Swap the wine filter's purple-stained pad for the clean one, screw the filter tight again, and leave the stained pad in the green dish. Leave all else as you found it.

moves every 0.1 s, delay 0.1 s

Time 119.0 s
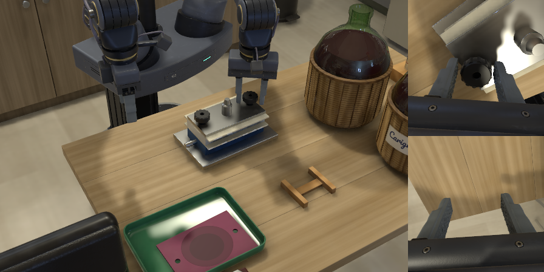C541 R457668465501600500532500405061e424590534 L525688501499600501400499502036e510614576

hold
L500499502500500500500
hold
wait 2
L500499502500523500500
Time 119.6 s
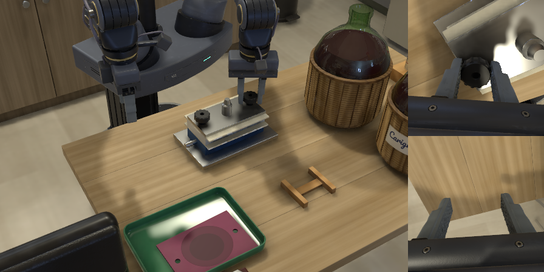C541 R457668465501600500532500405061e424590534 L525688501499600500400499500034e510613577

L500499502500547500500
L501500502500557500500
L501500502500556500500
L501500502500556500500
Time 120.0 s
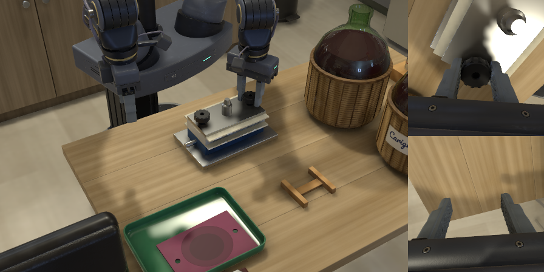C541 R457667465501600500532500405061e424590534 L524688501500600500427499569034e514614577

L502500501500556500500
L502500501500557500500
L502500501500557500500
L502500500499557500500
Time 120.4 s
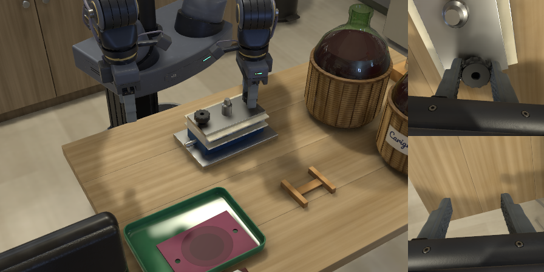C541 R457667465501600500532500405061e424590534 L524688501500600501491499600034e517614577

L502500500499556500500
L502500499499556500500
L502500499499557500500
L502500499499557500500e514507499
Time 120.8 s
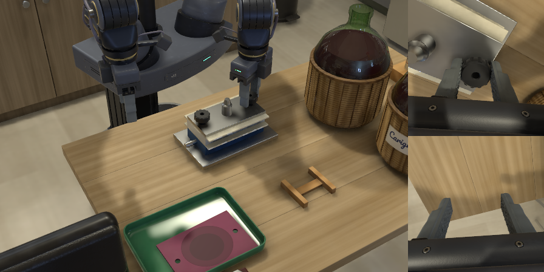C541 R457667465501600500532500405061e424590534 L524688502500600501575499566034e523615578

L502500498499557500500
L501500498499557501500
L501500498499556501500
L501500498499557500500
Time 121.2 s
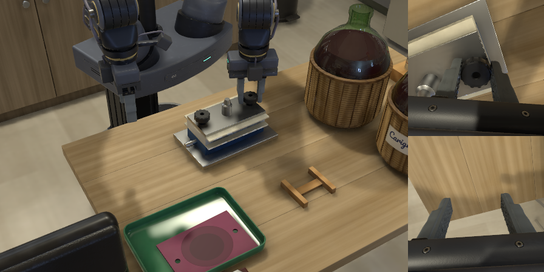C541 R457667465501600500532500405061e424590534 L525688502500600501600500499034e527616579

L500500498499556501500
R500499501 L500500498499556501500
L500500498499557501500
L499500498499556501500
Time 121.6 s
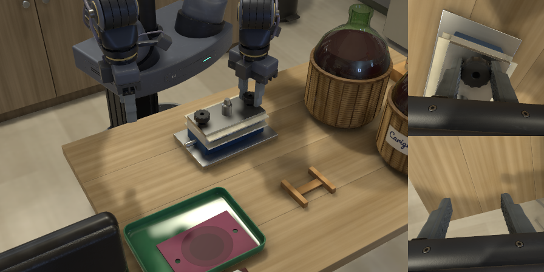C541 R457667465501600500532500405061e424590534 L525688501500600500567500426034e531618579

L499500499499558501500
L499500499499557501500
L499500499499558500500
L499500500500557500500
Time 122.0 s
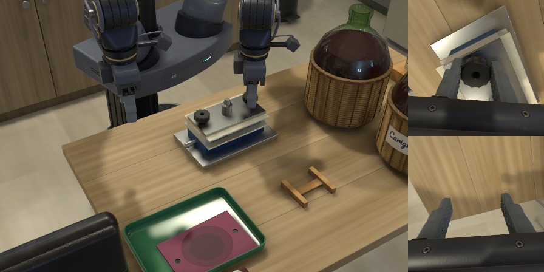C541 R457667465501600500532500405061e424590534 L525688501500600500479500402034e535621579

L499500500500557501500
L499500500500557501500
L499500501499557501500
L499500501499557501500e510509499
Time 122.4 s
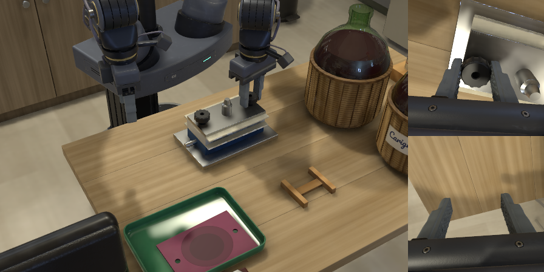C541 R457667465501600500532500405061e424590534 L525688501500600500414500450034e537624578

L499500501500554501510
L500500501500533501500
L500500501500512501500
hold
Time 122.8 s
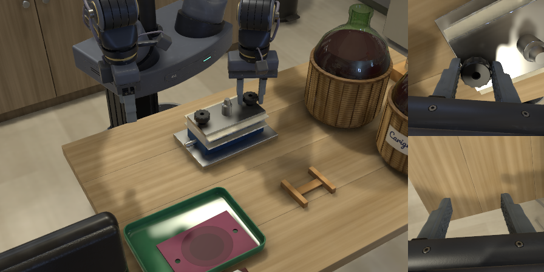C541 R457667465501600500532500405061e424590534 L525688501500600501400500499044e539626578

L500499502499496500500
L500499502499477500500
L500499501500456500500
L499499500500446500500
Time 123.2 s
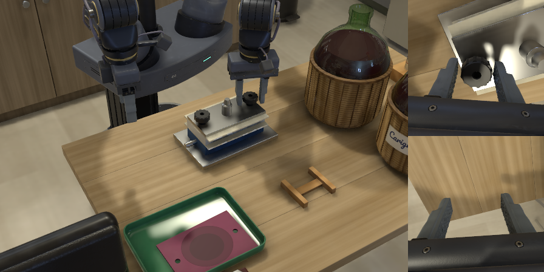C541 R457667465501600500532500405061e424590534 L525688501500600500403500476044e539625578

L499499501500446500500
L500499502500444500500
L500499501500444500500
L500499501500444500500
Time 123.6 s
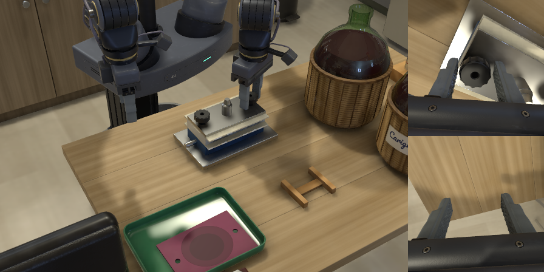C541 R457667465501600500532500405061e424590534 L525688501500600500451500413044e536622578

L500499501500448500478
L500499502500467500500
L500500502500489500500
L500500501
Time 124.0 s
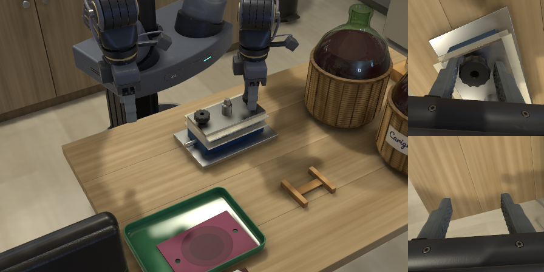C541 R457667465501600500532500405061e424590534 L525688501500600500509500400036e533620579

hold
hold
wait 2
L500500500499518500500e506505499
L500500500499535500500
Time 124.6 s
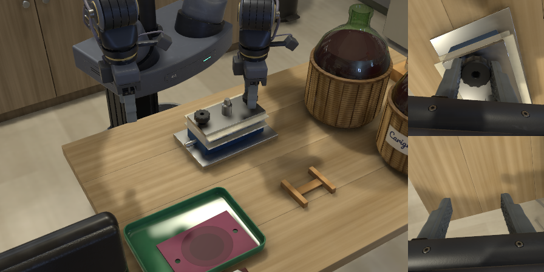C541 R457667465501600500532500405061e424590534 L525688501500600500507500400034e533620578

L500500500499543500500
L500500500499543500500
L500500500499539500500
L500500500499536500500
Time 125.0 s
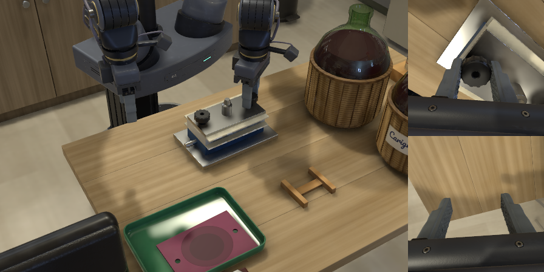C541 R457667465501600500532500405061e424590534 L525688501500600500446500416034e536622578

L500500500500534501500
L499500500500535501500
L499500501499533500500
L499499501499531500500
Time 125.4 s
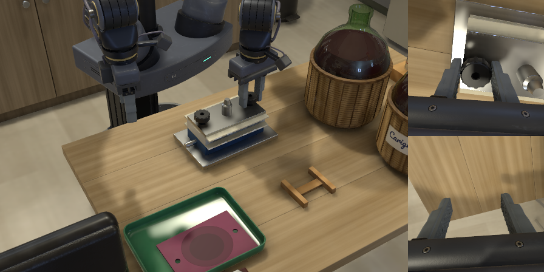C541 R457667465501600500532500405061e424590534 L525688501500600500413500450035e538624578

L500499501500531500500
L500499500500530500500
L500499501500519500500
hold
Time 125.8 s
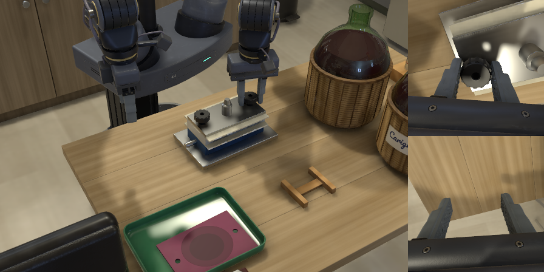C541 R457667465501600500532500405061e424590534 L525688501500600501401500484036e538625578

hold
L500499501499502500520
hold
hold
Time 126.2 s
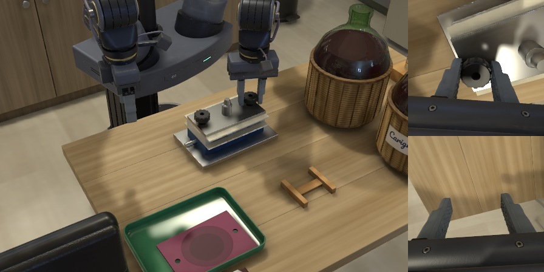C541 R457667465501600500532500405061e424590534 L525688501500600500401500487043e539625578

hold
L500498502
L500488502
L501478502500497500500
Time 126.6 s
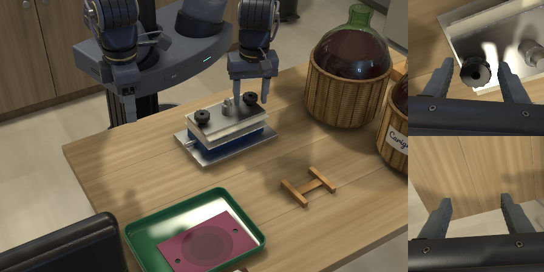C541 R457667465501600500532500405061e424590534 L525688501500600500401500488055e539625578

L507473507500484500500
L515474513500469500503
L521477517500457500500
L524480520500450501504e511484518
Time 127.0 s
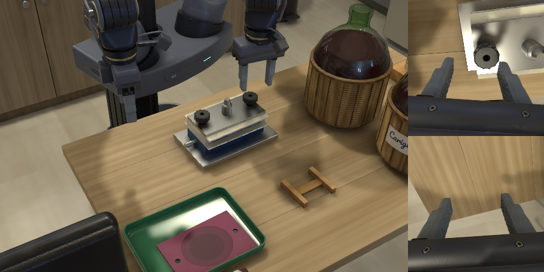C541 R457667465501600500532500405061e424590534 L530676505500600500414500449055e539618583

L525482520500448500500e511486519
L525482520500448500500
L520485518500455500500
L516488514500465500500
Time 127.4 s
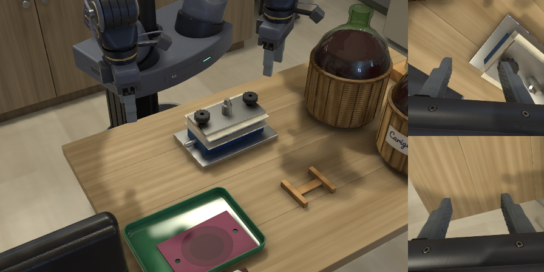C541 R457667465501600500532500405061e424590534 L540669513500600499470499405059e543611592

L509493508501480500500
hold
hold
hold
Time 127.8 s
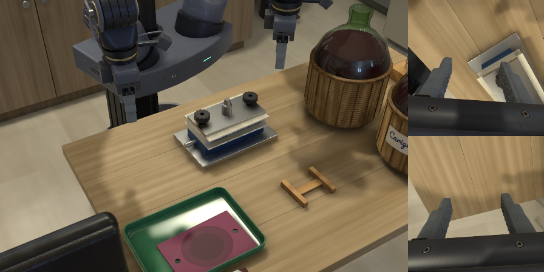C541 R457667465501600500532500405061e424590534 L542667515500600500487500401059e543610593

hold
hold
hold
hold
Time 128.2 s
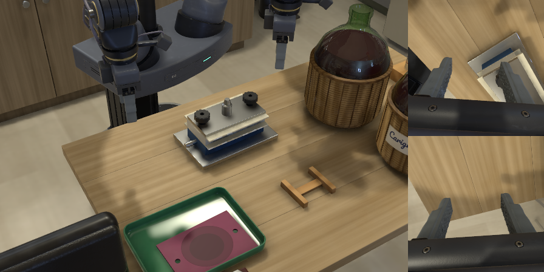C541 R457667465501600500532500405061e424590534 L542667515500600500487500401059e543610593

hold
hold
hold
hold
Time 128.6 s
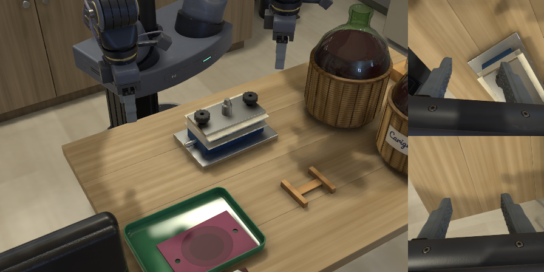C541 R457667465501600500532500405061e424590534 L542667515500600500487500401059e543610593

done
